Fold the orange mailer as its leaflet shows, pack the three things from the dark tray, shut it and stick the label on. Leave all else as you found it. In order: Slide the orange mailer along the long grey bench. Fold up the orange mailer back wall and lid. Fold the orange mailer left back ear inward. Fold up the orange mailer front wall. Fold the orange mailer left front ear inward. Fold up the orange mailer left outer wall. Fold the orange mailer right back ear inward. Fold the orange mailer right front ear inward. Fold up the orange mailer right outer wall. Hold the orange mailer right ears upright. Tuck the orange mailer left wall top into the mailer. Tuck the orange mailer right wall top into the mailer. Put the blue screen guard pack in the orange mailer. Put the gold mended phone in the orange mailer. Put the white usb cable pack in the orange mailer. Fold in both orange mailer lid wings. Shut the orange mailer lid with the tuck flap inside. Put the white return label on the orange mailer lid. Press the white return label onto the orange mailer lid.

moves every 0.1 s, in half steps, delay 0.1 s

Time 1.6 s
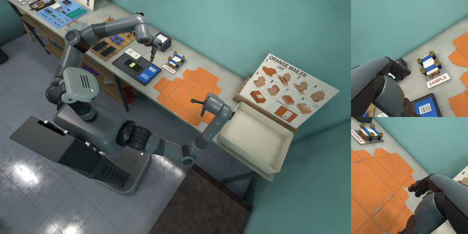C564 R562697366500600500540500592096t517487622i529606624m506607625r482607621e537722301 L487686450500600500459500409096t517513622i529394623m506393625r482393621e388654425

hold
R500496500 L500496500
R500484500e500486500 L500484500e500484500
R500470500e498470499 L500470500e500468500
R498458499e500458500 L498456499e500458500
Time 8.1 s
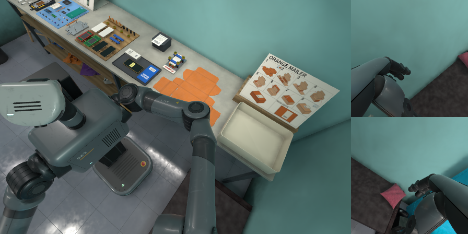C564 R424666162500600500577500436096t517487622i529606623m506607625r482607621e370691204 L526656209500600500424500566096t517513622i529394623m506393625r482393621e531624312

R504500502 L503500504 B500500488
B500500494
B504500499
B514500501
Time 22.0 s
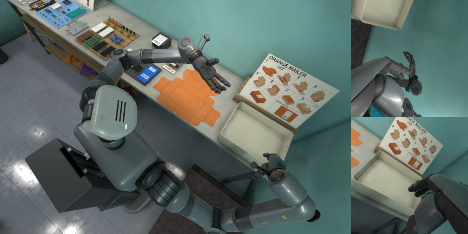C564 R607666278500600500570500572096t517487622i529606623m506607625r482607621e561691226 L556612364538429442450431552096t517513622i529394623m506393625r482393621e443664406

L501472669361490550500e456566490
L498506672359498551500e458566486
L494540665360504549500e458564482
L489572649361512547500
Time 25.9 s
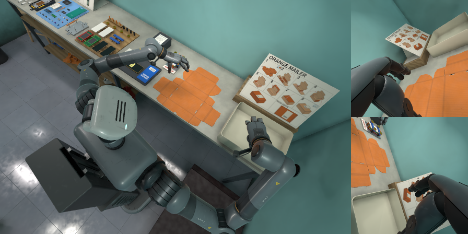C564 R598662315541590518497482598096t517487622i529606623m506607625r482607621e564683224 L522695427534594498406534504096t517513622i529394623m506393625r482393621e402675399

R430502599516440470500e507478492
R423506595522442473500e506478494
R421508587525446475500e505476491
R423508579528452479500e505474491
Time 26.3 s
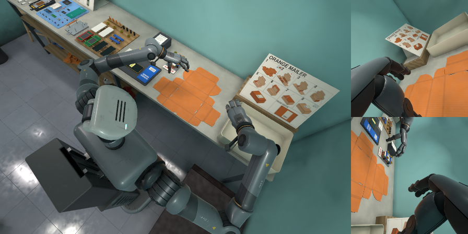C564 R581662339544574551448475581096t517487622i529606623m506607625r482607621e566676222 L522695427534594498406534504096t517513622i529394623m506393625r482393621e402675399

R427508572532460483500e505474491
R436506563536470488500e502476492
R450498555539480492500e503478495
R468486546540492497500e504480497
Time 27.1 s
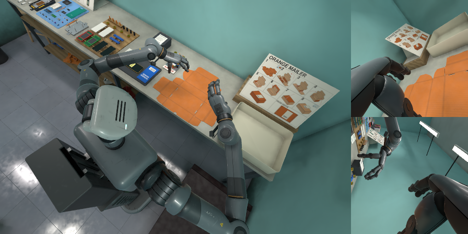C564 R569656361543535583436446555096t517487622i529606623m506607625r482607621e569667222 L522695427534594498406534504096t517513622i529394623m506393625r482393621e402676399

R557496517508534514500e508506518
R559520514497536514500e508510523
R552542510484534512500e509508521
R543560505473530512500e510506524
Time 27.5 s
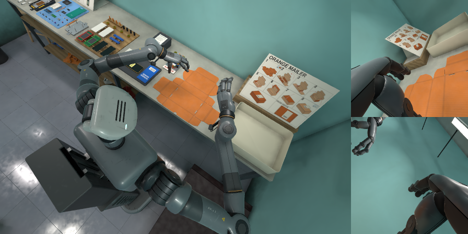C564 R582660364559541569458442570096t517487622i529606623m506607625r482607621e571668226 L522695427534594498406534504096t517513622i529394623m506393625r482393621e402675399

R527576501464524512500e510506524
R507584499459514512500e509506525
R489584499455506512500e511506531
R471578498455496512500e511506531
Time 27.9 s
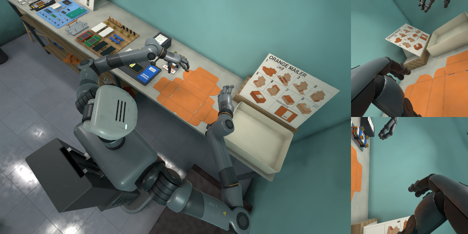C564 R585676363562561549470460587096t517487622i529606623m506607625r482607621e572669230 L522695427534594498406534504096t517513622i529394623m506393625r482393621e402675399

R455568498458486511500e510504533
R443558501461480513500e510506533
R433544502466474511500e509506534
R426532503471470512500e509506534
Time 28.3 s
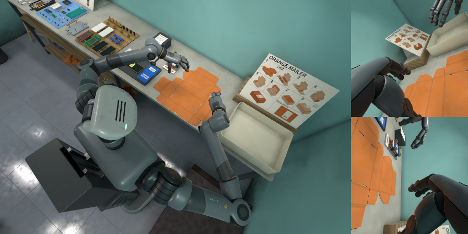C564 R572692362551579534460487591096t517487622i529606623m506607625r482607621e575671238 L522695427534594498406534504096t517513622i529394623m506393625r482393621e402675399

R421522503474468511500e508506536
R422514501478468511500e507506533
R425508500484466509500e505504528
R430504498486468508500e504506525
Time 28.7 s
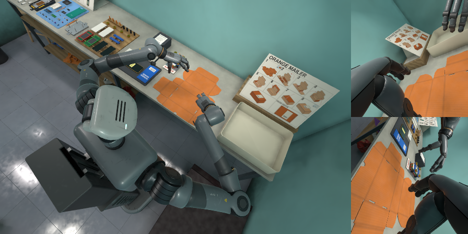C564 R555696362537588531439498579096t517487622i529606623m506607625r482607621e576672246 L522695427534594498406534504096t517513622i529394623m506393625r482393621e402675399

R434500496489470508500e504502527
R441496495492472507500e503502524
R451496494492476507500
R458496493493480505500
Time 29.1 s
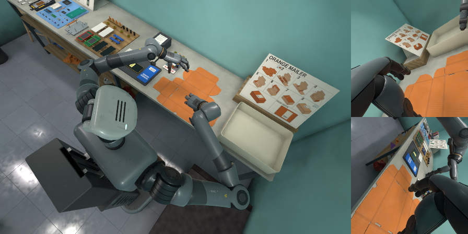C564 R543695361527591531425500566096t517487622i529606623m506607625r482607621e577673250 L522695427534594498406534504096t517513622i529394623m506393625r482393621e402676399

R469498494495484504500
R477498497498488504500
R486498497499492502500
hold
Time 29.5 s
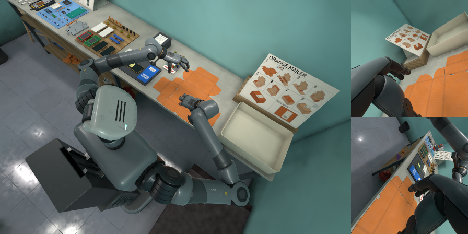C564 R536695360521593531418500557096t517487622i529606623m506607625r482607621e577672253 L522695427534594498406534504096t517513622i529394623m506393625r482393621e402676399

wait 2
Lt502499501i500499499
Lt527482503i501490496m500494499r500498500
Lt554453493i502481490m500481496r499489496
Lt556425474i504469478m500467488r498476488
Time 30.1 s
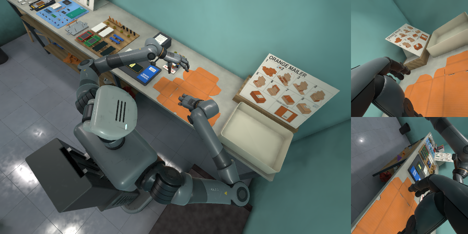C564 R536695360521593531418500557096t517487622i529606623m506607625r482607621e577672253 L522695427534594498406534504096t524509623i529392622m506392624r482392621e402676399

Lt525412456i503473478m500468484r497474484
Lt491429459m500480486r498477482
Lm500490491
Li500498497m500492493r499492493
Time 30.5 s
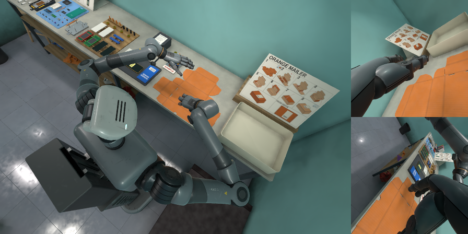C564 R536695360521593531418500557096t517487622i529606623m506607625r482607621e577672253 L522695427534594498406534504035t572408579i533358598m506354608r479361602e402676399

Lt493495497m500494494r500496496
R502504513 L502512496t494496499i500500499m500497497
R510516544 L509542487m500498497r500499498
R502530556 L519572478m500498498r500498497
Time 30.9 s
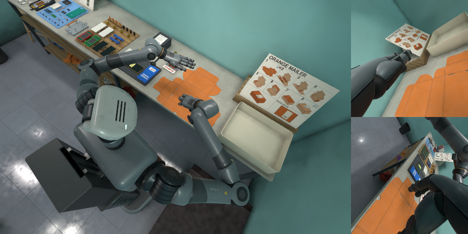C564 R536695361521593531418500557096t517487622i529606623m506607625r482607621e577673254 L522696427534594498406534504029t561398574i533357596m506349604r478357599e402676399

R473546524 L525592475502502501500m500497497
R450562491 L528600474
R445578484500500500500 L532598474m500498497
R455590496 L535594478
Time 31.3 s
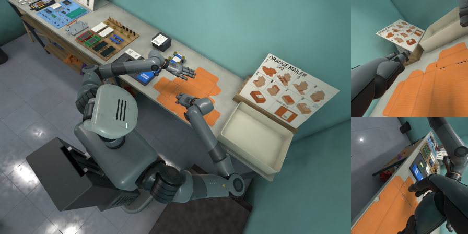C564 R530707366521593531418500557096t517487622i529606623m506607625r482607621e574681259 L528717421534594498406534505028t558397574i533358596m506347602r478358600e406687396

R469590515 L534588487r500497497
R480576521 L526570494m500498498
R489538512 L514534496r500497497
R496508503 L504508497r500498497
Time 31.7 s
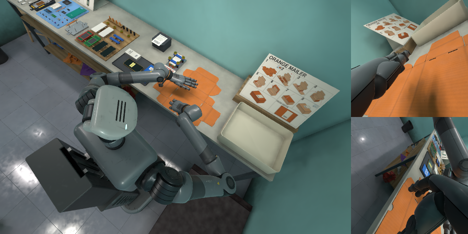C564 R524723368521593530418500557096t517487622i529606623m506607625r482607621e571688261 L534732419534594498406534505028t558397574i533358596m506347602r478356598e411693394

Lm500499498
Lm500500499
R500500500 Lm500501501r500499498
Lr500499498
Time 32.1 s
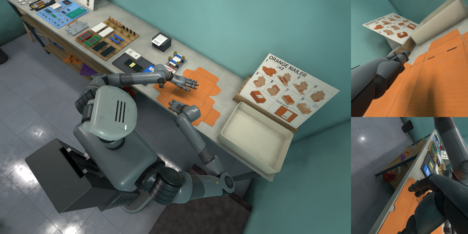C564 R524724369521593531418500557096t517487622i529606623m506607625r482607621e570688261 L534733418534594499406534505029t558397574i533358596m506346600r478357599e412693393

L499498502r500498497
Lr500498497
L499500502
hold
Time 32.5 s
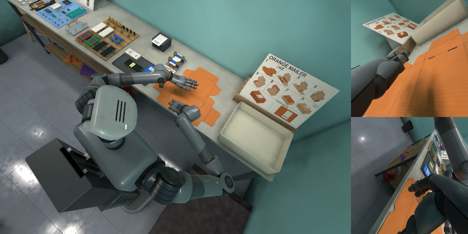C564 R524724368521593531418500557096t517487622i529606623m506607625r482607621e570688261 L534733419534594499406534505028t558397574i533358596m506347601r478358600e412693393

hold
R500500500 L499526497
L497552496
L497570494
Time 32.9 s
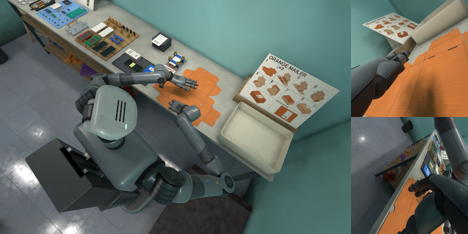C564 R524724369521593531418500557096t517487622i529606623m506607625r482607621e570688261 L534737418534594499406534505028t558397574i533358596m506347601r478359601e412695392

L497570494
L497562494
L498546499
L498536499
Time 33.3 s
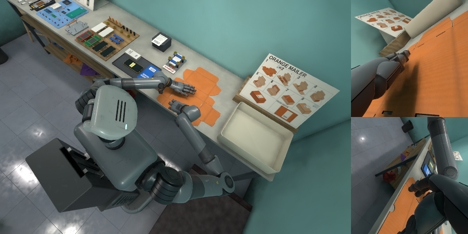C564 R524724369521593531418500557096t517487622i529606623m506607625r482607621e570688261 L533751417534594498406534505028t558397574i533358596m506347601r478359601e414699389

L500526500
hold
L498512499i500501502r500499498
L500510500i500501502m500501501r500499498
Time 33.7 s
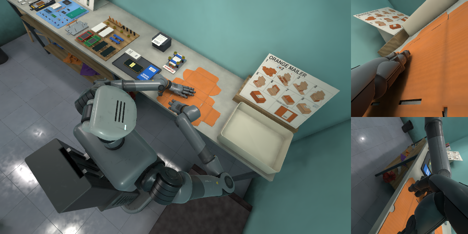C564 R524724368521593531418500557096t517487622i529606623m506607625r482607621e570688261 L533754418536593499407536505029t558397574i533357595m506346600r478356598e414700389

Lr500499498
L496508498r500499498
L490508485i500501501m500502503r500499498
L479508468m500503503r500499498
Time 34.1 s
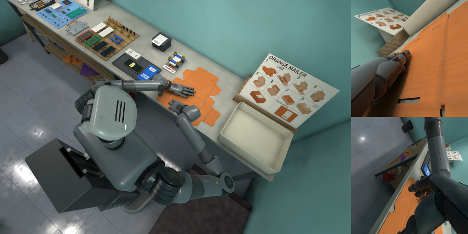C564 R524724369521593531418500557096t517487622i529606623m506607625r482607621e570688261 L533754417536593499407536505030t558397574i533356595m506345599r478355597e413700388

L469508453m500502502r500500498
L464508449i500503503r500500498
L467508452m500504504r500500497
L472508460i500503504r500499496
